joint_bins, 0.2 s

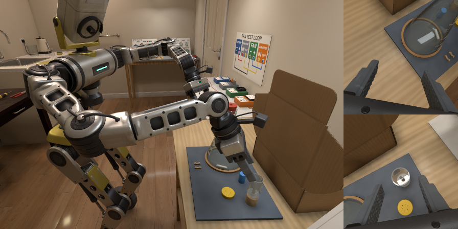R joints 76 34 -67 67 -125 71 34, 674 -255 138, 54 -3 -84, -5 -100 0, 56. L joints 100 36 -102 102 76 -53 -141, 538 63 165, 47 -33 -82, -56 -83 1, 70. Torso joints 378. Camera 555 -665 489, -20 87 -45, 98 22 -2

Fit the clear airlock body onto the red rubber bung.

124 123 127 118 126 120 125 130 128 128 128 128 128 128 128 163 128
